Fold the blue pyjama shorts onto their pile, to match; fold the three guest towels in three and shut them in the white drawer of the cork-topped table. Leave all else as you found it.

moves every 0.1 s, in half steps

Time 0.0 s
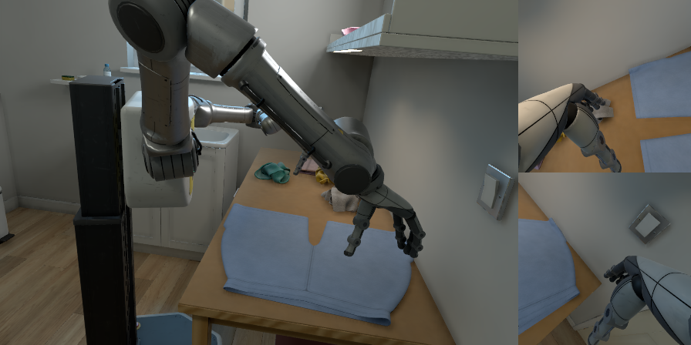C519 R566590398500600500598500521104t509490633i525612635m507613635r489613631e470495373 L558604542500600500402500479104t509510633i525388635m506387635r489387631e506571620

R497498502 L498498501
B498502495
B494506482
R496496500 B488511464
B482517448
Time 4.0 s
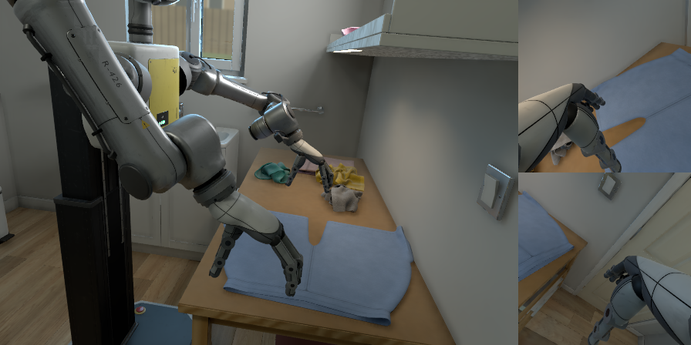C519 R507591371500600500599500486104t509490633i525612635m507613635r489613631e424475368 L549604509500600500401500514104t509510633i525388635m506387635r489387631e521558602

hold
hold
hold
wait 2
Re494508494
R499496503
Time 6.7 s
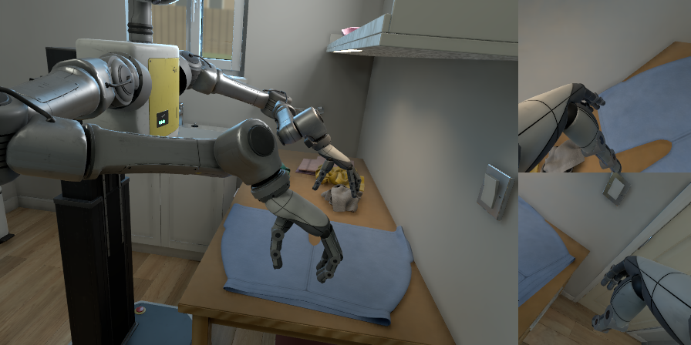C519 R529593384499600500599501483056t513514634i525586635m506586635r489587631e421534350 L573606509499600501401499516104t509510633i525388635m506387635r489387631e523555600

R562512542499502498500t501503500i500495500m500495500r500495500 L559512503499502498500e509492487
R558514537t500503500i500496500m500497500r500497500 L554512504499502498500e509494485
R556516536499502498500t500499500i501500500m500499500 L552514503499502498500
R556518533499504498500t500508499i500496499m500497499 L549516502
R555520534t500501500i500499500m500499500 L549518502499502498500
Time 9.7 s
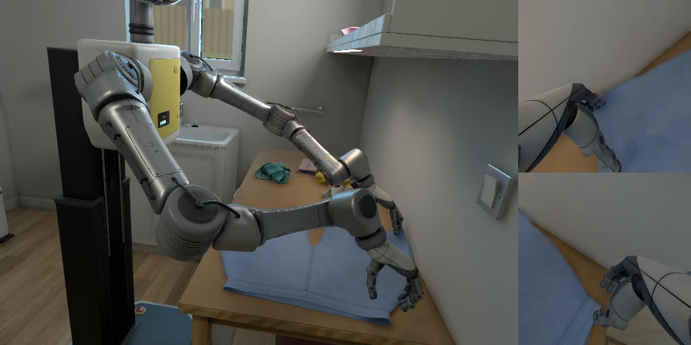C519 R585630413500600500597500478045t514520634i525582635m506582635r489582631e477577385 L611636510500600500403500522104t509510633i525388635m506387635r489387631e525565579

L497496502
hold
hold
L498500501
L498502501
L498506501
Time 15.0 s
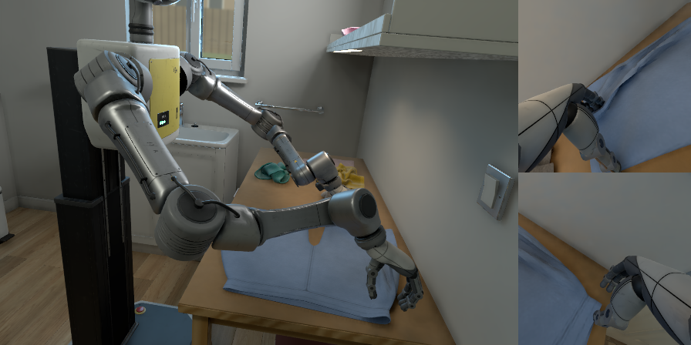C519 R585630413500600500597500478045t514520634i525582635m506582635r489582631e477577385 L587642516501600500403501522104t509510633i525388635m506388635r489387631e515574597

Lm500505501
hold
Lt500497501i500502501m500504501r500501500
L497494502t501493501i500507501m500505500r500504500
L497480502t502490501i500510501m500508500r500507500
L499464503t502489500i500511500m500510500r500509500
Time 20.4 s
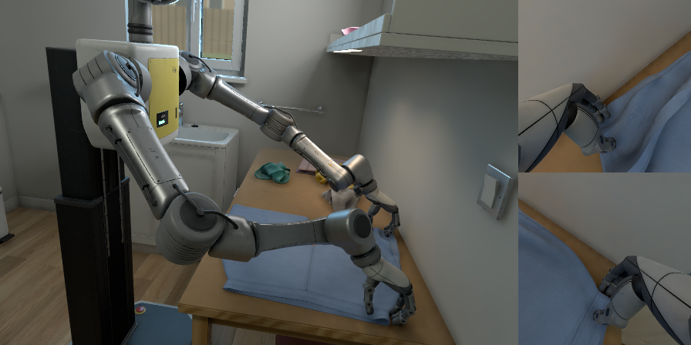C519 R586642415502600499598498478036t514521635i525572636m506574635r489572631e477583390 L617642514502600499403502522035t514479635i525428635m506428635r489428631e524570575

Ri500494500m500495500r500495500 Li500505500m500505500r500505500
Rt500502500i500494500m500495500r500495500 Li500505500m500505500r500505500
Rt500501500i500494500m500495500r500495500 Li500506500m500505500r500505500
R498506501i500493500m500495500r500495500 Li500506500m500506500r500505500
Ri500493500m500495500r500495500 Li500506500m500506500r500505500
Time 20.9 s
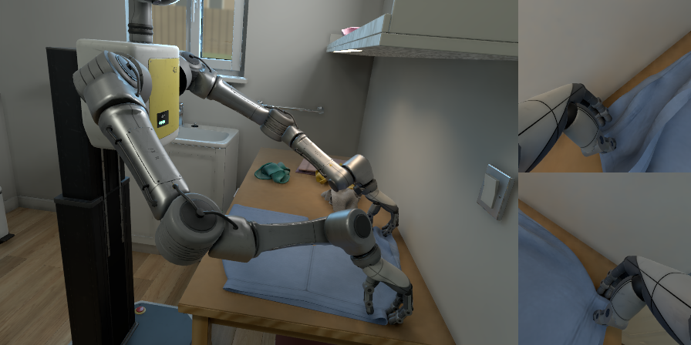C519 R586642415502600499598498478029t514520634i525565636m506566635r489564631e477583390 L617642514502600499403502522028t514480635i525436636m506436636r489436631e524570575

Ri500493499m500495500r500495500 L497504502i500506500m500506500r500505500
Ri499492499m500495500r500495500 Li500507500m500506500r500505500
Ri499493499m500495500r500494500 Li500507499m500506499r500505500
Ri499493499m500495500r500494500 Li500508498m500506499r500505500
Ri500494499m500495500r500494500 Lt501493500r500506500
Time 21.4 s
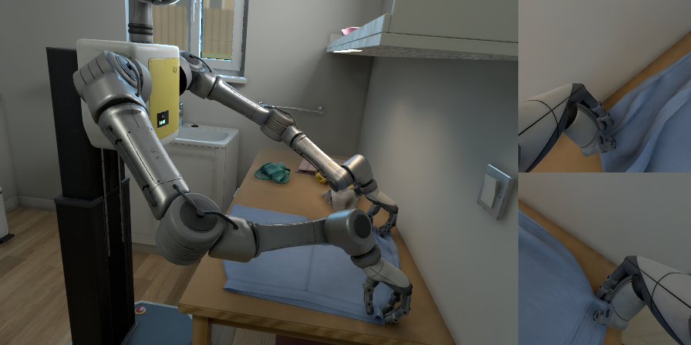C519 R586642415502600500598498478020t514521634i525555636m506558636r489555632e477583390 L617642514502600499403502522017t514479635i525446635m506446635r489444632e524570575

R498508501m500495500 Lt502479496i498507497m500503498
Rm500495500 Lt504466491i496513495m499506497
Rt501514498i498495498m500498498 Lt504463486i495516492m499509495
R497506502t503527494i496489495m500495496 L498504501t503472488
Rt504539489i495483492m499492495 L498504501t503472488m500509496
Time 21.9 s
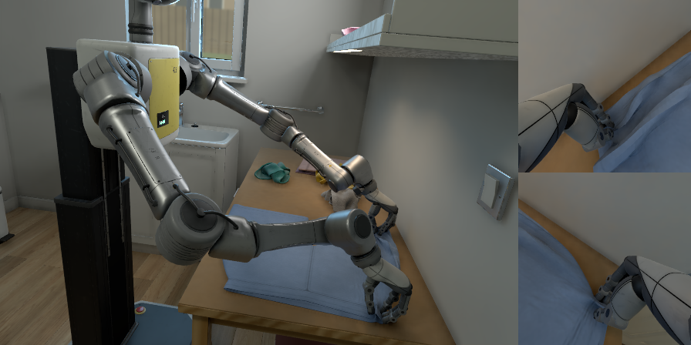C519 R586642415502600500598498478006t515528633i523549634m506552634r489552632e477583390 L617642514502600499403503523000t516463632i524451634m506450633r489448632e524570575

Rt504534488i496484492m499492496 Lt503472489i495516492
Rt503530489m499493497 Lt503472489
Rt503530488m500492497 L497506499t503470488
Rt503531488 Lt503470488
Rt503531488 Lt503470488
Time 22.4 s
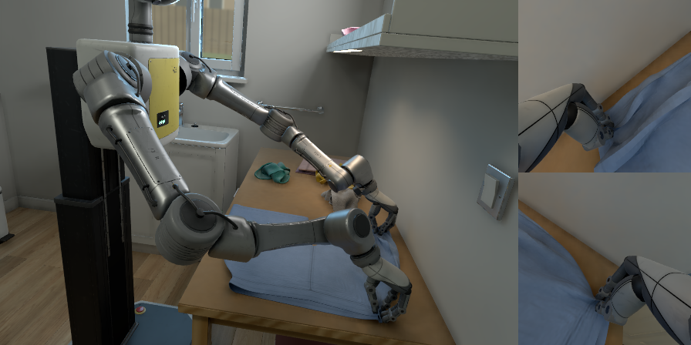C519 R586641415503600500597497478000t516534633i524549634m505549634r489552632e477583390 L617642514503600499403503522000t516463633i524451634m508450634r489448632e524570575

Rt503531488m500492496 Lt503470487
R498508497500500500500t503532488 Lt503470487
Rt503532488 L498504501t503470487
Rt503532487 Lt503470487
Rt503531487 L497506499t503470487
R497506499t503531487 Lt503470487
Rt503531487 Lt503470487
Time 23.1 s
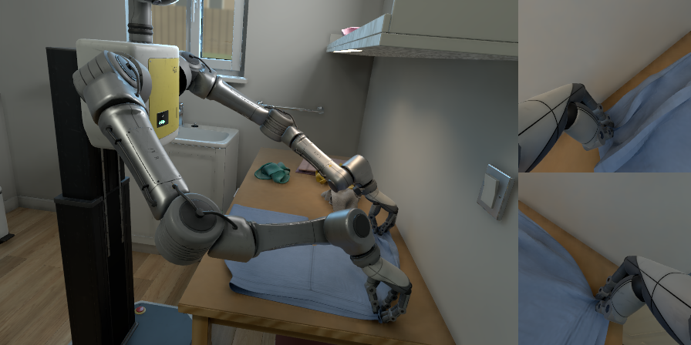C519 R586641415503600500597497478000t516535633i524550634m505550634r489551632e476583390 L617642514503600499403503522000t516463633i524451634m508450634r489448632e524570575

Rt503531487 Lt503470487
Rt503531487 Lt503470487
Rt503531487 L497504502t503470487
Rt503531487 Lt503470487
Rt503531487 Lt503470487
Rt503531487 L497506499t503470487
Rt503531487 Lt503470487
R498508497t503531487 Lt503470487
Rt503531487 Lt503470487
Rt503531487 Lt503470487
Rt503531487 Lt503470487
Rt503531487 Lt503470487
Rt503531487 Lt503470487
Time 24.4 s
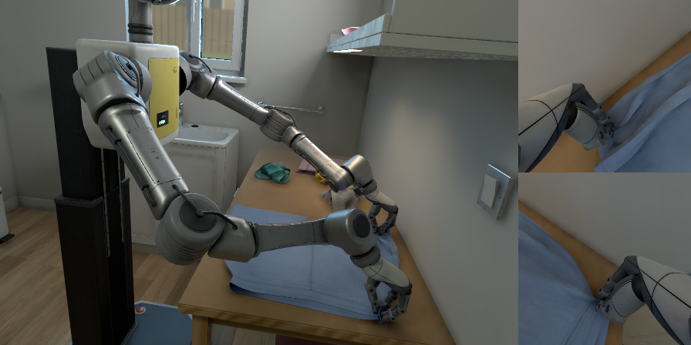C519 R586641415503600500597497478000t516535633i524550634m505550634r489551632e476583390 L617642514503600499403503522000t516463633i524451634m508450635r489448632e524570575

R494500499499500498500t503531487 L497496502t503470487
R490492499t503531487 L495482503501500497500t503470487
R482480502500500496500t503531487 L492462505500498496500t503470487
R476464503500500493500t503531487 L488444507499498494500t503470487
R471454506499500491500t503531487 L485434510497500492500t503470487
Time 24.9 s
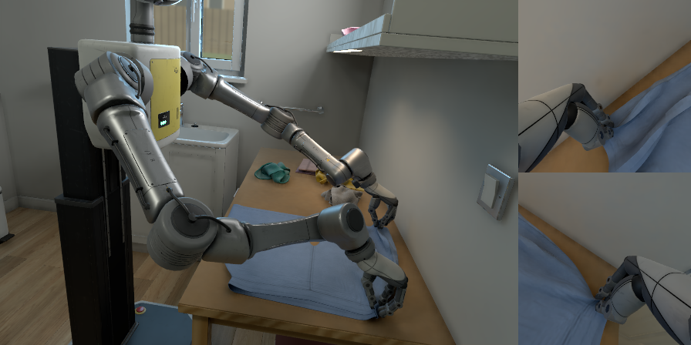C519 R583637416507600500597494478000t516535633i524550634m505550634r489551632e473584387 L616634515506600499403506522000t516463633i524451634m508450635r489448632e524568580

R470454505497500492500t503531487 L483434511499500491500t503470487
R471460506499500494500t503531487 L483436511500500493500t503470487
R473460505499500494500t503531487 L482438509499500494500t503470487e503474531
R473462505500500493500t503531487 L481438507499500494500t503470487
R471462506500500493500t503531487 L475438509499500494500t503470487
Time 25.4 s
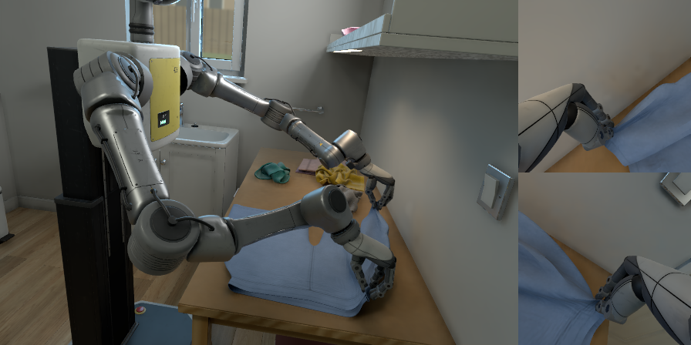C519 R576627417513599499597487477000t516535633i524550634m505550635r489551632e467583382 L612618517513599498403513521000t516463633i524451634m508450635r489448632e523563591

R469460507499500494500t503531487 L472438508500500493500t503470487
R469462507499500494500t503531487 L469438510500500493500t503470487
R469462507499500494500t503531487e485492483 L467440511499500494500t503470487
R469464507499500494500t503531487e485492483 L465440512499500494500t503470487
R468466509500500493500t503531487e484494486 L464442511499502494500t503470487
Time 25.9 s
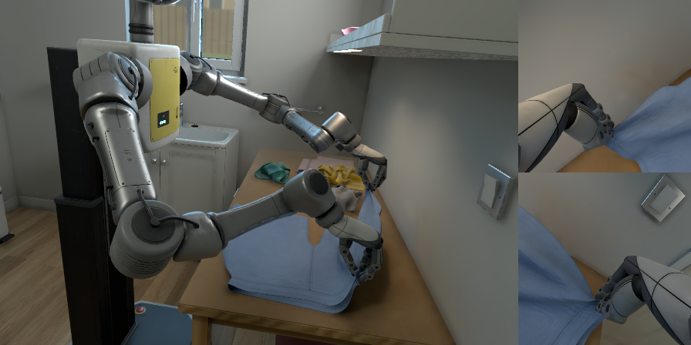C519 R569617419519598497596481478000t516535633i524550634m504550635r489551632e461582377 L604602519520598497404520521000t516463633i524451634m508450635r489448632e521559601

R468468509500500493500t503531487 L461446510499502494500t503470487
R468470509499500494500t503531487 L460448511500500493500t503470487e494480528
R465472508499500494500t503531487 L461452513t503470487e494478528
R465474508499500494500t503531487 L458456512500500496500t503470487e493482526
R465476508499500494500t503531487 L455458511499500494500t503470487e488490526
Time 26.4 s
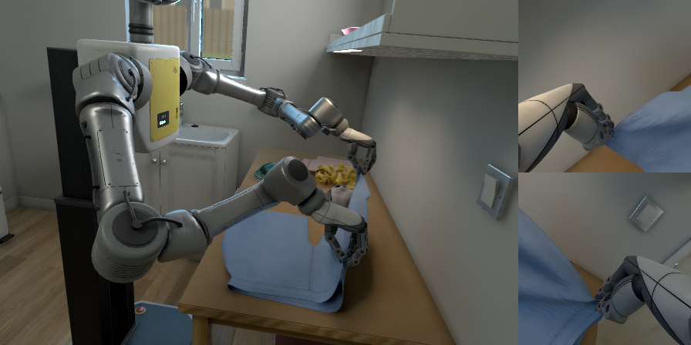C519 R561610421525597496594475478000t516535633i524550634m504550635r489551632e455582374 L595590522525597497406525521000t516463633i524451634m508450635r489448632e519554609

R463478509499500494500t503531487 L452460514500500493500t503470487e489490524
R463478509500500493500t503531487 L451462512500500493500t503470487e488488526
R460480508500500493500t503531487 L447464514499500494500t503470487
R460480508499500494500t503531487 L445464513499500494500t503470487
R459482509499500494500t503531487 L443466514499500494500t503470487
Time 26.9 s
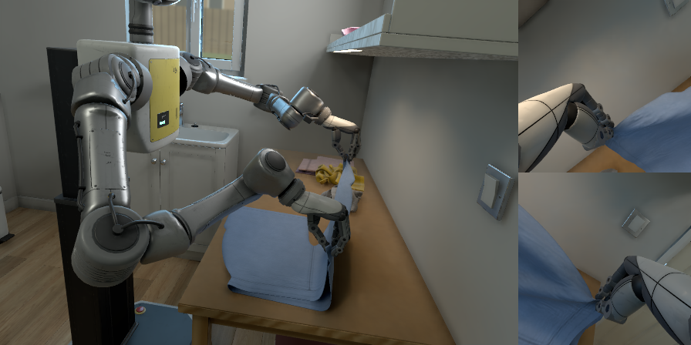C519 R552605423531595496592469478000t516535633i524550634m504550635r489551632e449583372 L582581525532595495408532521000t516463633i524451634m508450635r489448632e515552617

R460482511499500494500t503531487 L441468516500500496500t503470487
R457484510499500494500t503531487 L437472516501500494500t503470487
R457486510499500494500t503531487 L435472517500500493500t503470487
R462490507499500494500t503531487e475500494 L442478513t503470487e485492521
R471492506t503531487 L455484511501500497500t503470487e491490515
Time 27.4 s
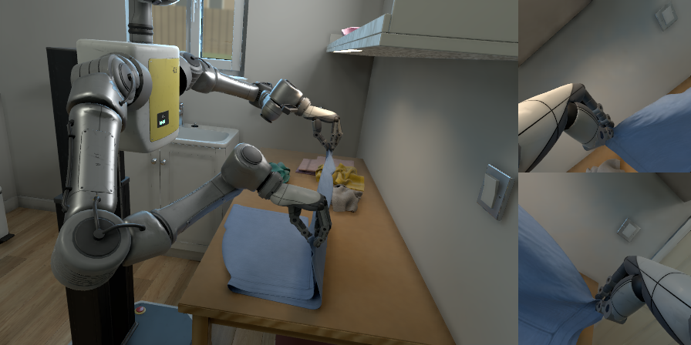C519 R542602425537593495590463478000t516535633i524550634m504550635r489551632e442584370 L567574529537593495409537521000t516463633i524451634m508450635r489448632e510550623

R482496504499500498500t503531487 L474490507t503470487
Rt503531487 L489498502500500500500t503470487
Rt503531487 L498498501t503470487
Rt503531487 Lt503470487
Rt503531487 Lt503470487
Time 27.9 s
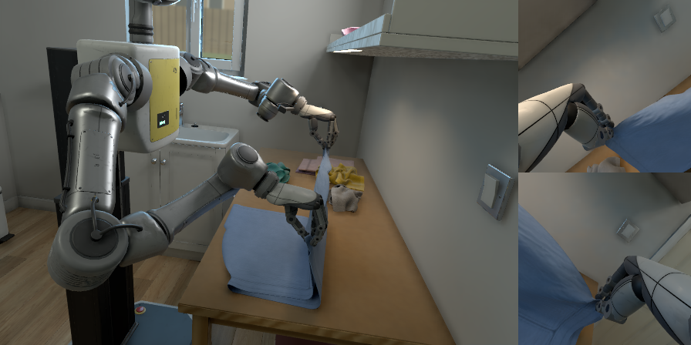C519 R541602426537593495590463478000t516535633i524550634m504550635r489552632e440584370 L565574529537593495410537521000t516463633i524451634m508450635r489448632e509550624

Rt503531487 Lt503470487
Rt503531487 Lt503470487
Rt503531487 Lt503470487
Rt503531487 Lt503470487
Rt503531487 Lt503470487
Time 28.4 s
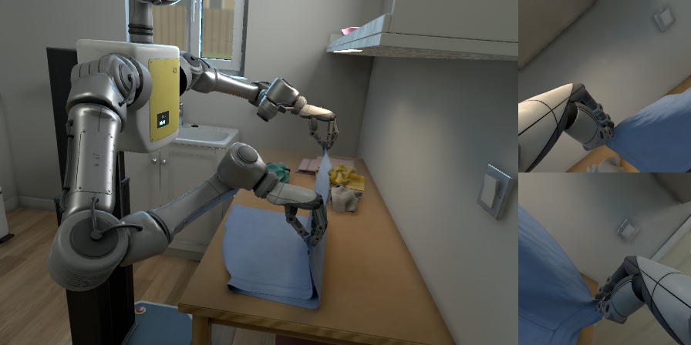C519 R541602426537593495590463478000t516535633i524550634m504550635r489552632e440584370 L565574529537593495409537521000t516463633i524451634m508450635r489448632e509550624

Rt503531487 Lt503470487
Rt503531487 Lt503470487
Rt503531487 Lt503470487
Rt503531487 Lt503470487
Rt503531487 Lt503470487
Rt503531487 Lt503470487
Rt503531487 Lt503470487
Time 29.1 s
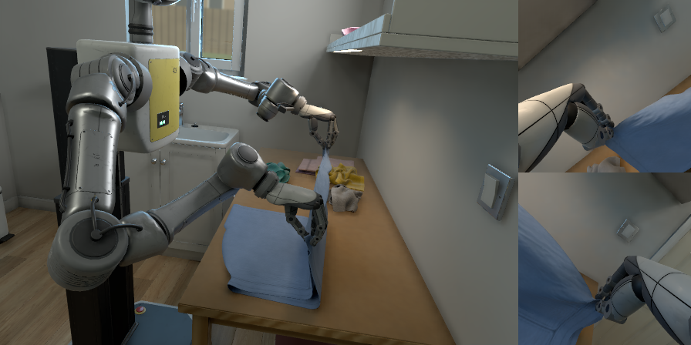C519 R541602426537593495590463478000t516535633i524550634m504550635r489551632e440584370 L565574529537593495409537521000t516463633i524451634m508450635r489448632e509550624

Rt503531487 Lt503470487
Rt503531487 Lt503470487
Rt503531487 Lt503470487
R500498500t503531487 L498498501t503470487
R502498499t503531487 L500498500t503470487 B498500500
R504498500t503531487 L504498500t503470487 B497500500
R504496500t503531487 L507496500t503470487 B496500500
R506496499t503531487 L509496499t503470487 B495500500
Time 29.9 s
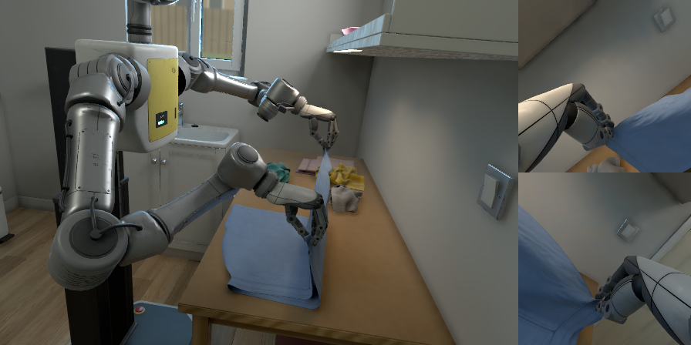C519 R541601426537593495590463478000t516535633i524550634m504550635r489552632e440584370 L566574529537593495409537521000t516463633i524451634m508450635r489448632e509550624

R512498497t503531487 L512498500t503470487 B493500500
R515500498t503531487 L513498499t503470487 B491500500
R515498498t503531487 L515496498t503470487 B490500500
R517498497t503531487 L518496498t503470487 B490500500
R521496496t503531487 L520496497t503470487 B489500500
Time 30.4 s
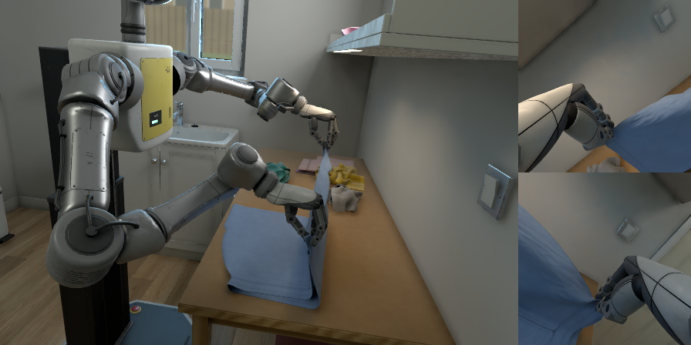C519 R541602425537593495590463478000t516535633i524550634m504550635r489552632e439584372 L566574529537593495410537521000t516463633i524451634m508450635r489448632e505550623

R524498497t503531487 L524498497t503470487 B488500500
R524498497t503531487 L524498497t503470487 B486500500
R524498497t503531487 L525498498t503470487 B486500500
R527496497t503531487e521492503 L525498498t503470487e508494490 B485500500
R528498496t503531487 L529498498t503470487 B484500500
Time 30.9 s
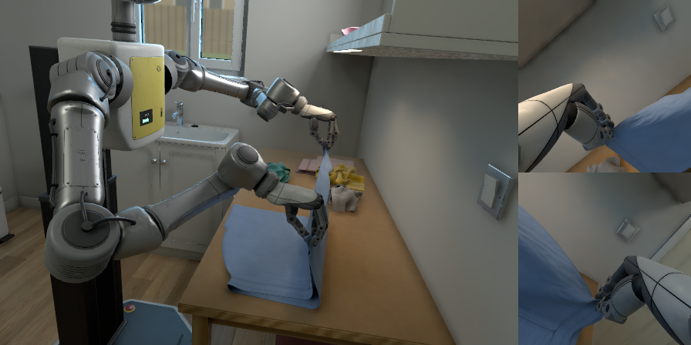C519 R541602425537593495590463478000t516535633i524550634m504550635r489552632e436584374 L566574529537593495409537521000t516463633i524451634m508450635r489448632e500549622

R530498495t503531487 L530498495t503470487 B483500500
R530498495t503531487 L530496495t503470487 B483500500
R532496494t503531487 L531496497t503470487 B483500500
R535496495t503531487 L533498496t503470487 B483500500
R535498495t503531487 L533498496t503470487 B482500500
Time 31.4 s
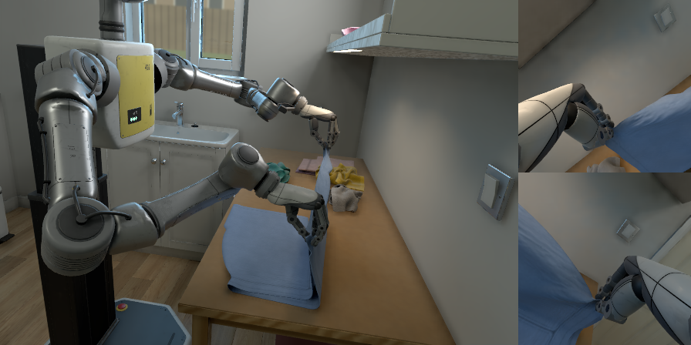C519 R542602425537593495590463478000t516535633i524550634m504550635r489552632e433583377 L566574529536593495409537521000t516463633i524451634m508450635r489448632e494549620

R533498496t503531487 L533496496t503470487 B482500501
R532496494t503531487 L533496496t503470487 B482500501
R532496494t503531487 L533496496t503470487e512494485 B482500500
R535498495t503531487e526492507 L533498496t503470487 B482500500
R533498496t503531487e526492507 L533498496t503470487 B482500500
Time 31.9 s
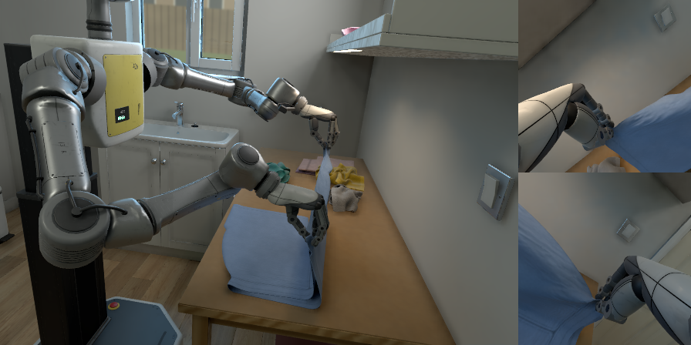C519 R542602425537593495590463478000t516535633i524550634m504550635r489552632e430582381 L566574529537593495409537521000t516463633i524451634m508450635r489448632e488548618

R531496497t503531487e524494508 L533496496t503470487 B483500500
R530498495t503531487e524496511 L531498497t503470487 B483500500
R530498495t503531487 L529496498t503470487 B484500500
R528498496t503531487 L528498496t503470487 B484500500
R526498496t503531487 L527496497t503470487 B485500500
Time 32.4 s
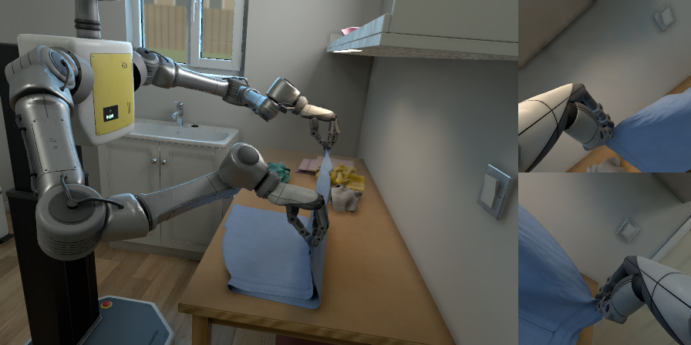C519 R542602425537593495590463478000t516535633i524550634m504550635r489552632e427580384 L566574529537593495409537521000t516463633i524451634m508450635r489448632e482547615

R526498496t503531487 L525498498t503470487 B485500500
R524496497t503531487 L523496500t503469487 B487500500
R521498496t503531487 L521498496t503469487 B487500500
R520496497t503531487 L521496496t503469487 B489500500
R518498498t503531487 L520498497t503469486 B489500500
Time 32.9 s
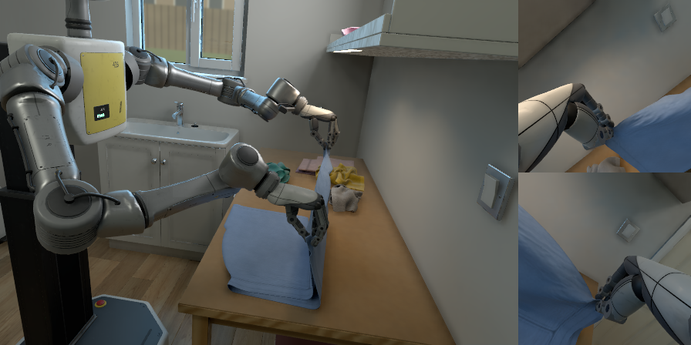C519 R542601425537593495590463478000t516535633i524550634m504550635r489552632e425579387 L566574529537593495409537521000t516462633i524450634m508450635r489448632e477547612

R515496498t503531487 L516496499t503469486 B491500500
R513498499t503531487 L513498501t503469486 B492500500
R511496498t503531487 L509496499t503469486 B493500500
R509498499t503531487 L509498499t503469486 B494500500
R506498499t503531487 L506498499t503469486 B496500500
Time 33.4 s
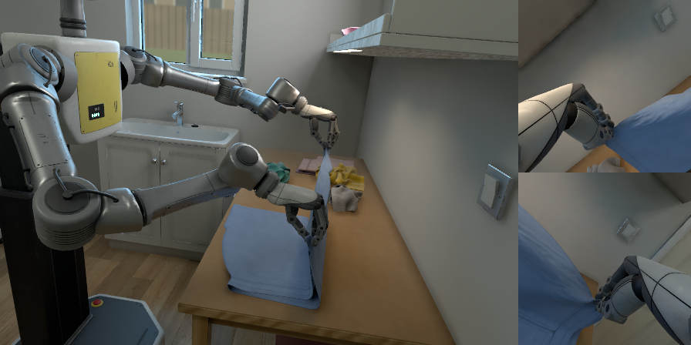C519 R541602425537593495590463478000t516535633i524550634m504550635r489552632e423579389 L566574529537593495409537521000t516462633i524450634m508450635r489448632e474547611

Rt503531487 L503496501t503469486 B497500500
R502498499t503531487 Lt503469486
Rt503531487 Lt503469486
Rt503531487 Lt503469486
Rt503531487 L498498501t503469486
Rt503531487 Lt503469486
Rt503531487 Lt503469486
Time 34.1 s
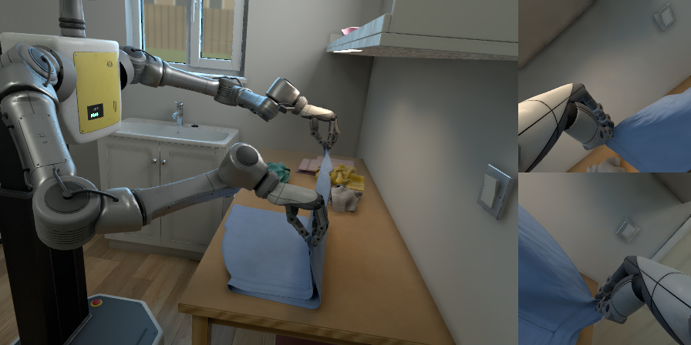C519 R541602425537593495590463478000t516535633i524550634m504550635r489552632e423579390 L566574529537593495409537521000t516462633i524450634m508450635r489448632e474547610

Rt503531487 Lt503469486
Rt503531487 Lt503469486
Rt503531487 Lt503469486
R498498501t503531487 Lt503469486
Rt503531487 Lt503469486
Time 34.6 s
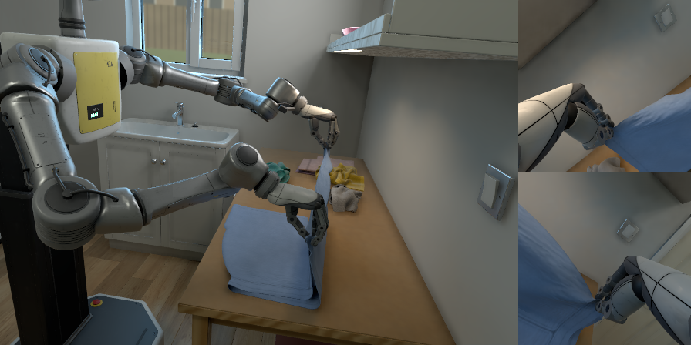C519 R542602425537593495590463478000t516535633i524550634m504550635r489552632e423579390 L566574529537593495409537521000t516462633i524450634m508450635r489448632e474547610

Rt503531487 Lt503469486
Rt503531487 Lt503469486
R494498501t503531487 L492498503t503469486
R485498502t503531487 L480500506t503469486
R474500504499500498500t503531487 L463504509499500498500t503469486
